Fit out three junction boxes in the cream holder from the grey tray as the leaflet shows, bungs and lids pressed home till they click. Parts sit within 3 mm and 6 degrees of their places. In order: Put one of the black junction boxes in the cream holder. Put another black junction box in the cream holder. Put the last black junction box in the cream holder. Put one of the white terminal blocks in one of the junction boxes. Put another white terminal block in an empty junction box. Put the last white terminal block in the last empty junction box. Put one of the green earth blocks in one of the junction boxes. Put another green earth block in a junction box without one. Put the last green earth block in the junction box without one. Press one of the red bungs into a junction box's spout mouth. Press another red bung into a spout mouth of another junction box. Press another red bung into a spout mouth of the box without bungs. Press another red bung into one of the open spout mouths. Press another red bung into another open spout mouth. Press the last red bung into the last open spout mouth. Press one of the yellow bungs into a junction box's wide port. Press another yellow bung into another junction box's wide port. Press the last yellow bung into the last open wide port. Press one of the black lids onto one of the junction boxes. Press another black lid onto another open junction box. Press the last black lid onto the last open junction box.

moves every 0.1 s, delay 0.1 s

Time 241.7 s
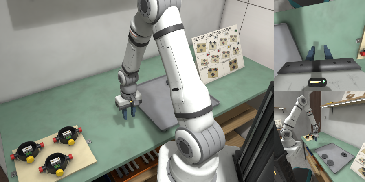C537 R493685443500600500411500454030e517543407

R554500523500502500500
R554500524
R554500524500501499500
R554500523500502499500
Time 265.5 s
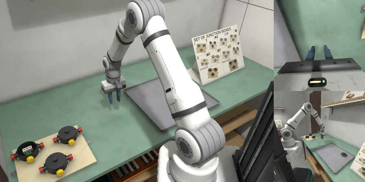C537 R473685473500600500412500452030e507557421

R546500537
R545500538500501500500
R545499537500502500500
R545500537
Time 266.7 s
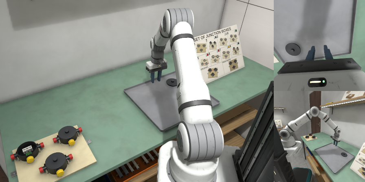C537 R528685519499600500409499458030e537575444

R544501537
R543507536
R539513532501501500500
R529521523
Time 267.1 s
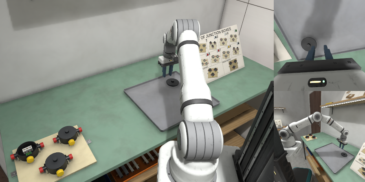C537 R545687534500600499409500459030e546590452

R517525514501501500500
R507519506
hold
hold
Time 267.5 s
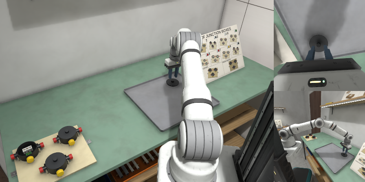C537 R552695539500600500408500460030e548598455

hold
hold
hold
hold
R501508501
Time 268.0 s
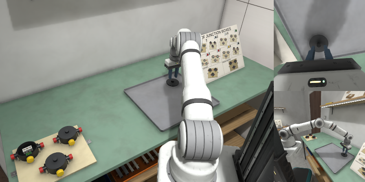C537 R552695539500600501408500460030e548598454

R501516502
R501520501
R500515501
R500509500
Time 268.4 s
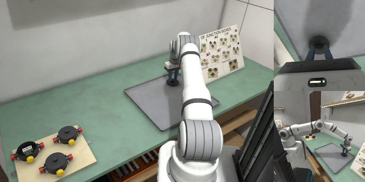C537 R552701540500600500408500460030e549603456

hold
hold
R500500500500500500470
hold
hold
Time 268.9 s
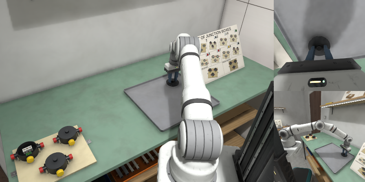C537 R552702540500600500408500460027e549603456

hold
hold
hold
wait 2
R500489499
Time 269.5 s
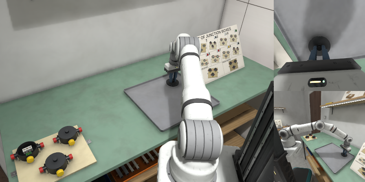C537 R552702540500600500408500460016e549603456

R499477499
R494465495
R486464489
R473469480
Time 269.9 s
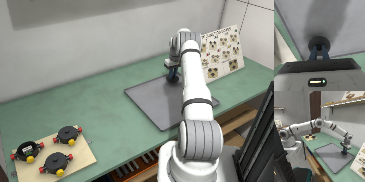C537 R550691538500600501408500460016e547593453

R463480471499499500500
R456490466
R454496465500498500500
R454499464
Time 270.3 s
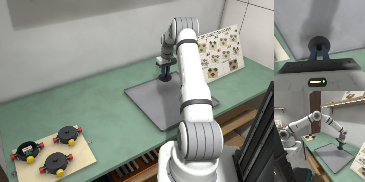C537 R533685525500600501409500459016e538578446

R454499464
R454500464499499500500
R454500465
R454500465499498500500
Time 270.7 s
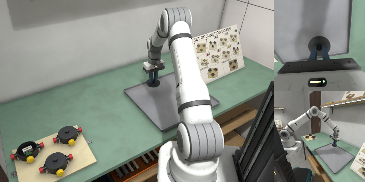C537 R515685510500600501410501457016e528569439

R454499464
R454499464500499501500
R454500464500499501500
R455500464
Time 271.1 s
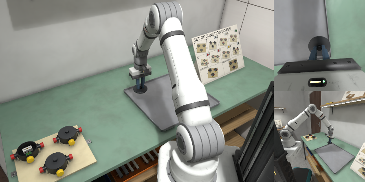C537 R499685497500600501410500456016e521564433

R454500465500499500500
R454500465500498500500
R454500464
R454499464
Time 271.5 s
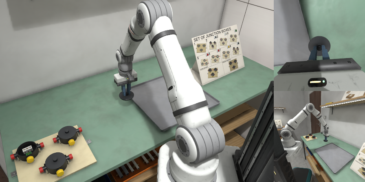C537 R478685481501600501411501454016e508559424

R454500464499499501500
R454500465
R455500464
R454499464500499500500
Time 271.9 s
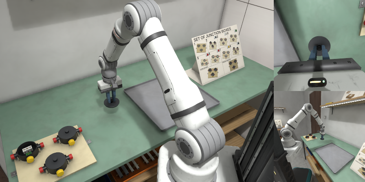C537 R460685466500600500412500453016e499558416

R454499464500498500500
R454500465
R455500464
R454500464499499501500
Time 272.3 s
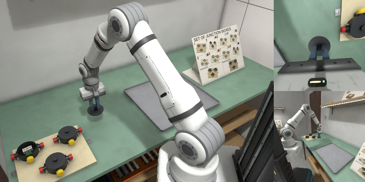C537 R443685453501600501412501452016e491559410

R454500464500498501500
R454500464
R454499464500499500500
R455499464499499500500
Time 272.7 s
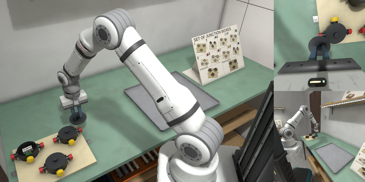C537 R423685437500600501413501450016e479562400

R455500464
R455500464500499501500
R454500464500498501500
R454500465
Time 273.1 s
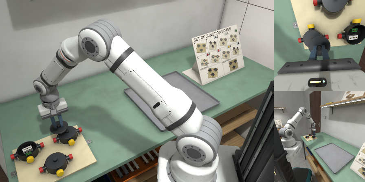C537 R404685422500600501414500448016e470567392

R455500465
R456501465500499500500
R458502466
R464506472
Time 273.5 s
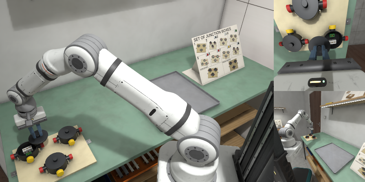C537 R386686408501600501415501447016e461576385

R473509479500499501500
R486507489
hold
R500499500
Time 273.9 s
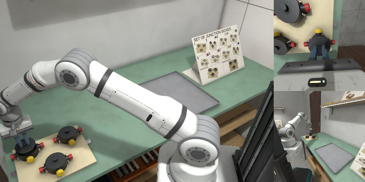C537 R379688402500600501415500447016e457582382

hold
hold
hold
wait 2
R500505501
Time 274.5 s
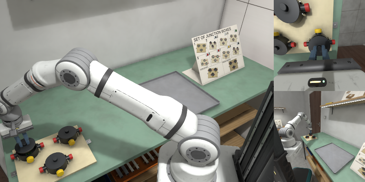C537 R379688402500600501415500447016e457582382

R500510501
R500513501
R500511500
R500509500
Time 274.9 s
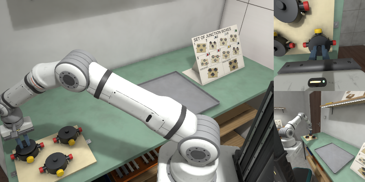C537 R379692402500600501415500447016e455584382

R500509500
R500511500
R500514500
R501515500
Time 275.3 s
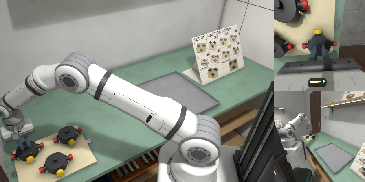C537 R379694402499600501415500447016e455585382

R501513500
R500506500
R500500500
R501499500
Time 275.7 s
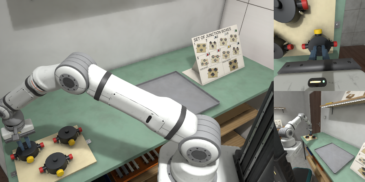C537 R379694402500600501415500447016e455585382

R501498499
hold
hold
hold
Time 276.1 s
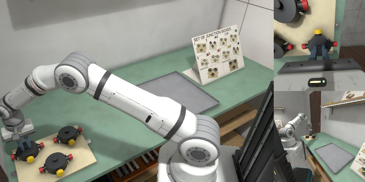C537 R379694402500600501415500447016e455585382

hold
hold
R501499500
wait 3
R500499500500500500514
hold
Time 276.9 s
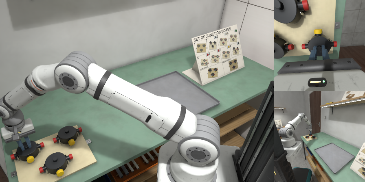C537 R380694402500600501415500447016e455584382

hold
hold
hold
hold
